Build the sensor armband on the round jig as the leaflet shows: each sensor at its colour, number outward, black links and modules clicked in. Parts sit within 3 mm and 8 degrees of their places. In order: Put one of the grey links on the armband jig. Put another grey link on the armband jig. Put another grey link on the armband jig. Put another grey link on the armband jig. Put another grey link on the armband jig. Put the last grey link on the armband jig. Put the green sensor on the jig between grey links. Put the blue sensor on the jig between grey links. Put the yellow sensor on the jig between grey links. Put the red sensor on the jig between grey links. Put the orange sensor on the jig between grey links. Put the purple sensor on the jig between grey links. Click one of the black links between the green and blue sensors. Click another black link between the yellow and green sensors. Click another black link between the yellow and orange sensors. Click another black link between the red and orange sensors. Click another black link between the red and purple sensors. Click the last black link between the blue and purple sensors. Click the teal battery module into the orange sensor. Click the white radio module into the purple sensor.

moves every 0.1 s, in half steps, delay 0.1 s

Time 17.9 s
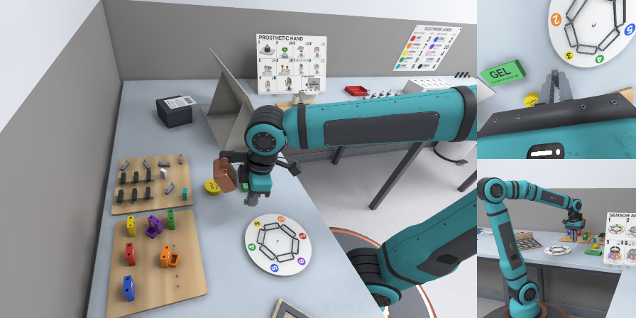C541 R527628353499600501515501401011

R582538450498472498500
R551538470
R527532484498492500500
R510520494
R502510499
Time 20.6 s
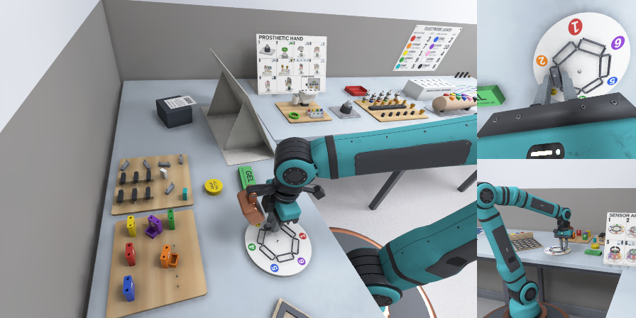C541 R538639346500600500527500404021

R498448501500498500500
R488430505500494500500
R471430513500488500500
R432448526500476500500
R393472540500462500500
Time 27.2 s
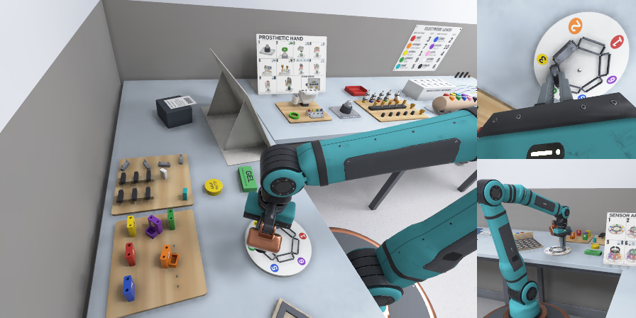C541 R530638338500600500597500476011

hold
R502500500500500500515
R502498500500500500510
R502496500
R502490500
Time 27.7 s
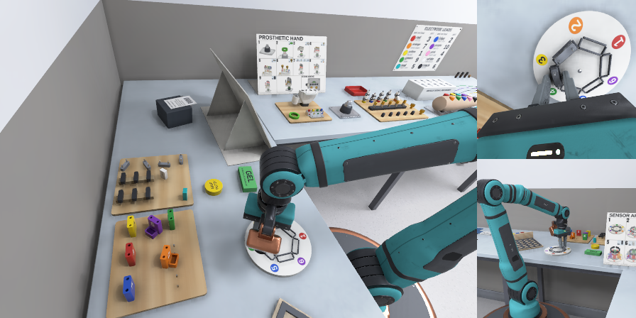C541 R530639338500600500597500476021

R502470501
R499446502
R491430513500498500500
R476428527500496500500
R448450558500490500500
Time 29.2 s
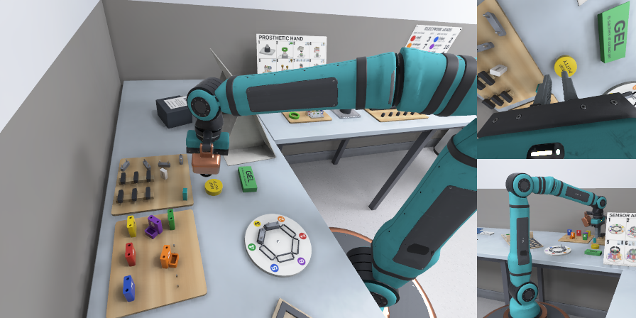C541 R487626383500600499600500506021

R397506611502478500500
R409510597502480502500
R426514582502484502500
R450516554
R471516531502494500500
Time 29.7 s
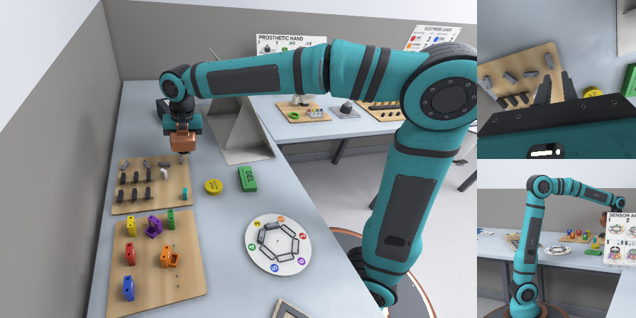C541 R467628404500600499598500520021

R489510512
R497506503
hold
hold
hold
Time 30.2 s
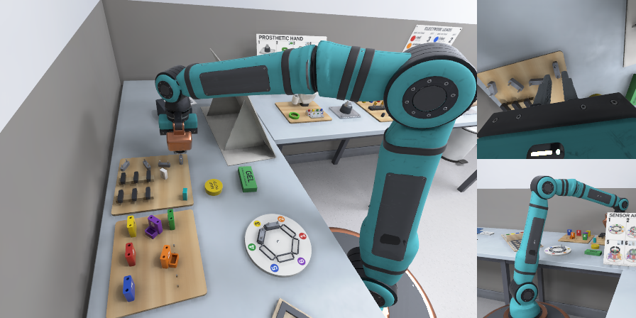C541 R465630407500600500598500522021

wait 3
R502496498
hold
hold
R503518497
R503538497
R503548497
R502542498
R504524501
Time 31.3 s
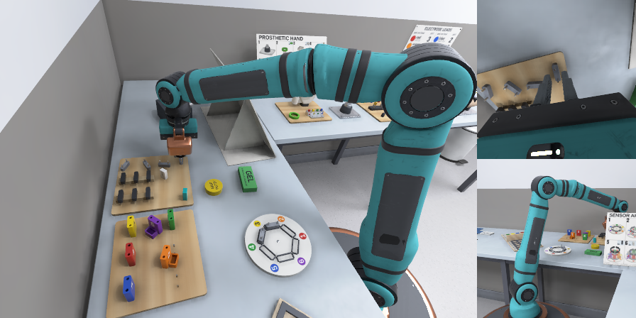C541 R465635406500600500598500522021

R504512501
R502502500
R502498498500498500479
hold
hold
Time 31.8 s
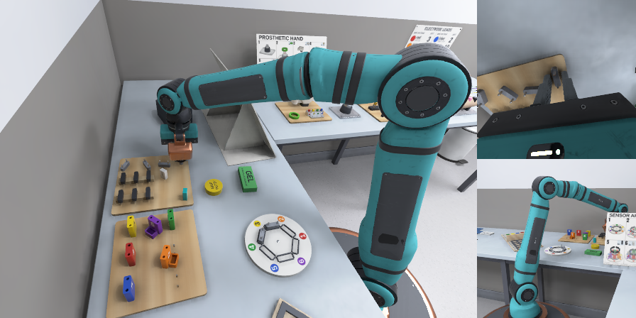C541 R465639407500600500598500522021

hold
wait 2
R502492499500502500500
R507470496500506500500
R518448486500516500500
R549432466500540502500
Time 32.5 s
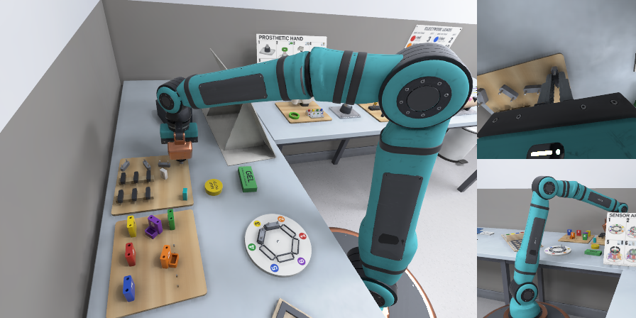C541 R465636406500600500598500520011

R579432440500566502500
R611446419500592500500
R625464406500606500500
R633484402500614500500
R634494399500616500500
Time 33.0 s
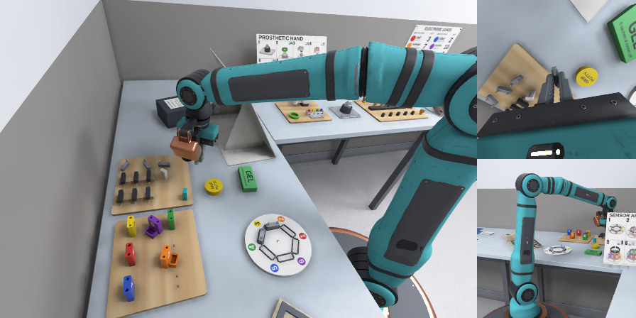C541 R484626392500600500594500466011

R636496398500618500500
R638498397497620499500
R640498397497620500500
R639498398497620500500
R637498397500618500500
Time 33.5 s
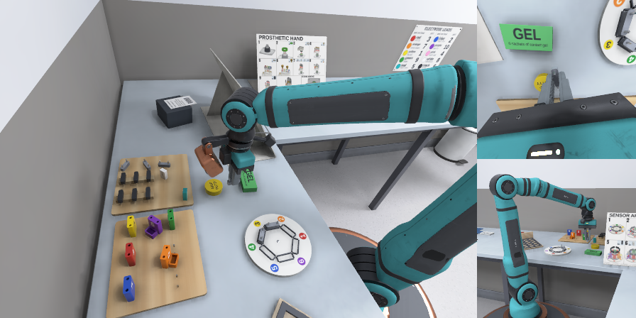C541 R512626371500600500535500406011

R636498396500618500500
R636500398500618498500
R631506402498614500500
R611526418498596499500
R584544438497574499500
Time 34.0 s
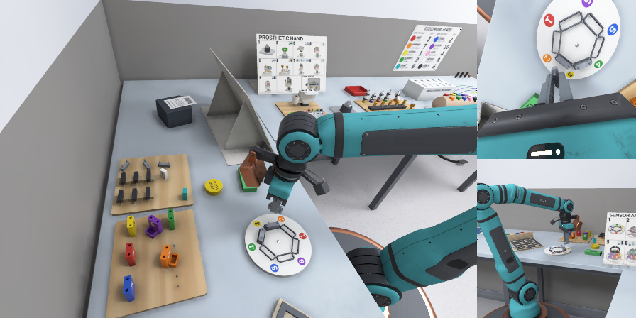C541 R540627349500600501452501412011

R549548464499544498500
R522538483
R507524496500506500500
hold
R500504500
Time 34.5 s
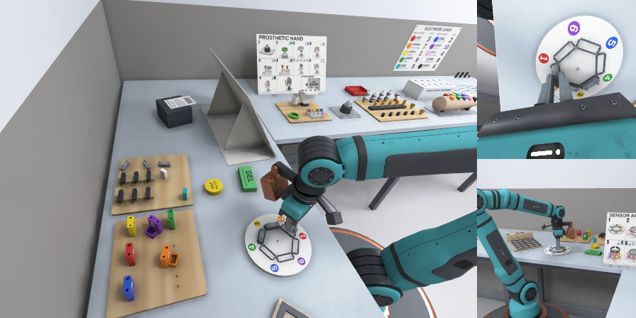C541 R549635343500600500431501428011

R500500500
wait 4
R500500503
hold
hold
hold
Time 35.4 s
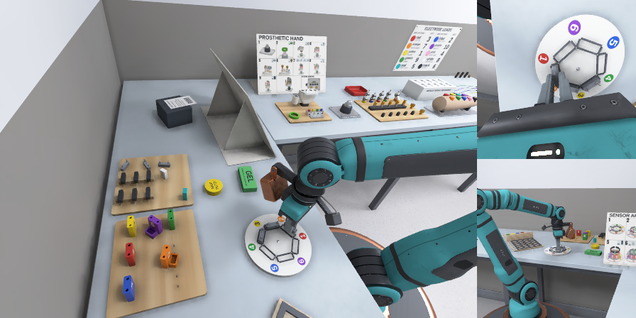C541 R549636343500600500431500428011

R499506501
R499514501
R499520501
R501520501
R501514501
hold
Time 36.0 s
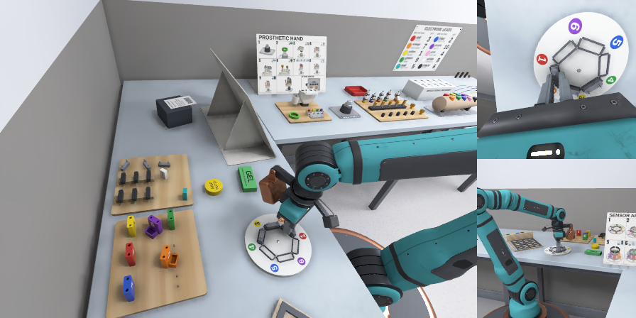C541 R548638343500600500431500428011

hold
R503502500500500500515
R503500500500500500510
R500496500
R500490500
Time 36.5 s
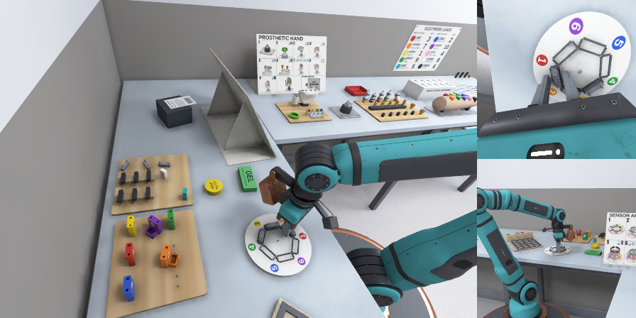C541 R549639343500600500431500428021

R500470500
R500450503
R486436511500496500500
R464440523500492500500
R425460543500482500500
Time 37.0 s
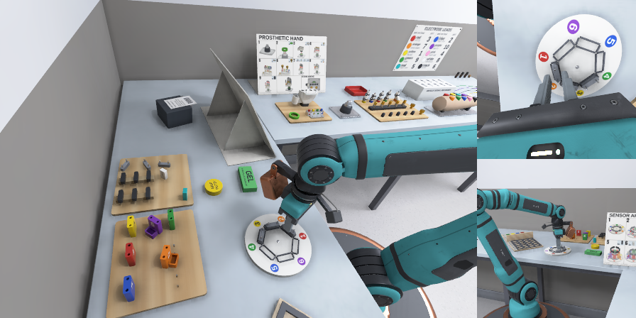C541 R548632344500600500431500427021

R391480562500474500500
R367494576500468500500
R359500583500466500500
R358500583500464500500
R358500583500464500500
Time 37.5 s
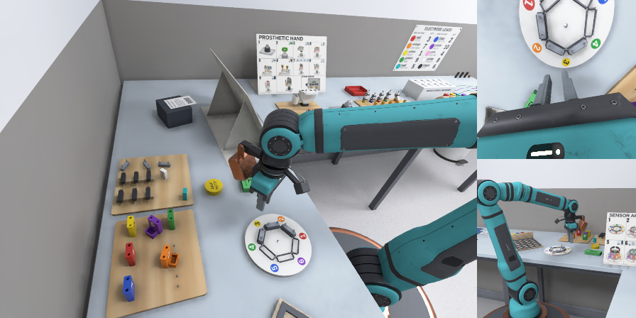C541 R527627356500600500445500416021

R358498582500464500500
R358498583501464502500
R358498583501464502500
R358498582501464502500
R358498582501464502500
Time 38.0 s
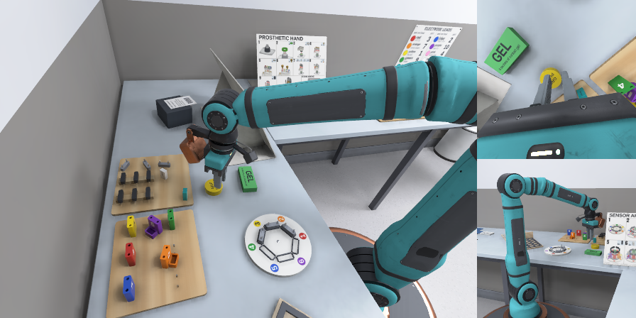C541 R493628375501600500472500404021

R360498581501464502500
R366500580502466502500
R370502575502468502500
R384504566502472502500
R403506556500476502500
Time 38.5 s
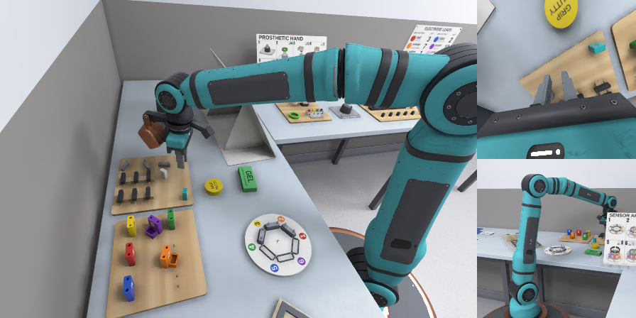C541 R467628391501600500494500400021

R435508539500482502500
R462508523
R484506509
R494502504500498500500
hold
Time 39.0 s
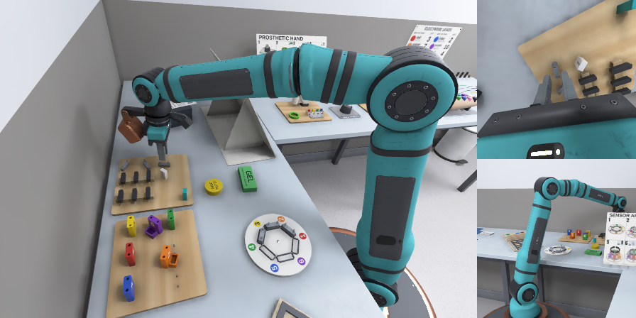C541 R452630399500600500506500400021

R502498500
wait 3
R502496498
hold
R504494496
hold
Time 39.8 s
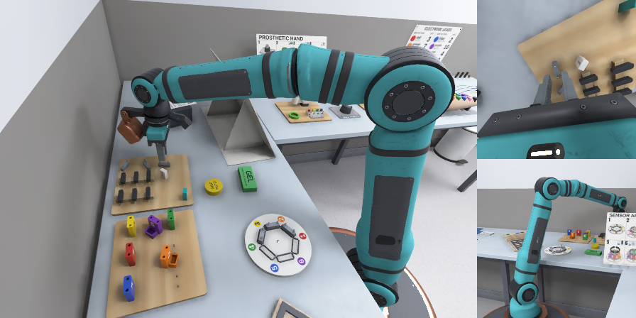C541 R452630399500600500507500400021

R504496498
hold
hold
R502518500
R502538500
R502550500
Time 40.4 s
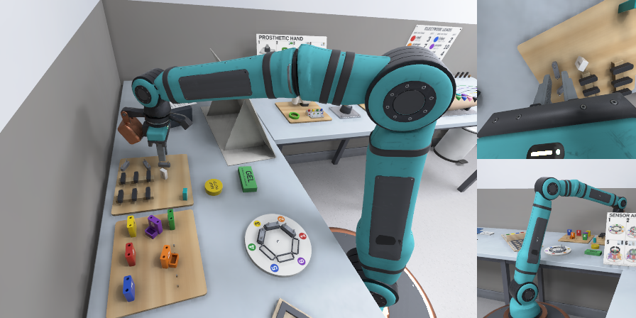C541 R452632399500600500507500400021

R502542500
R502524500
R504512498
hold
R502500498502500502479
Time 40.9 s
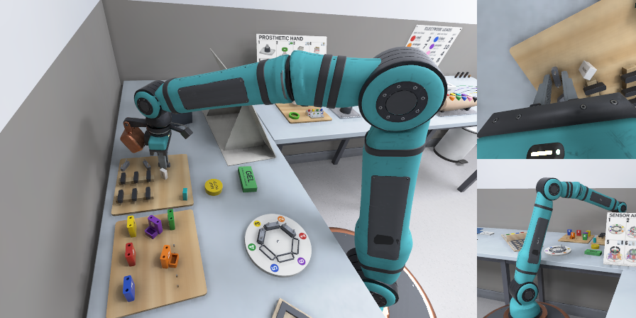C541 R452639399501600500507500400021

hold
hold
R502496500500500500500
hold
hold
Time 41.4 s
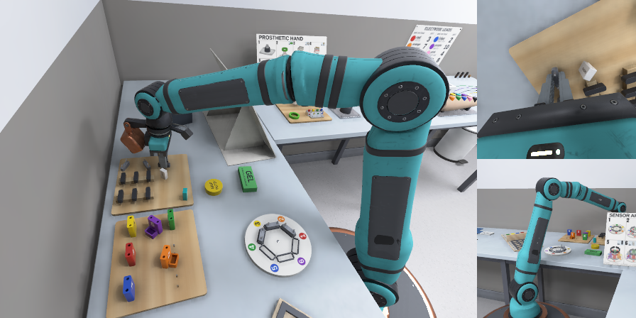C541 R452639399500600500507500400011

R504492498
R508474495500502500500
R517452487500504500500
R540436465500512500500
R568434442500520500500
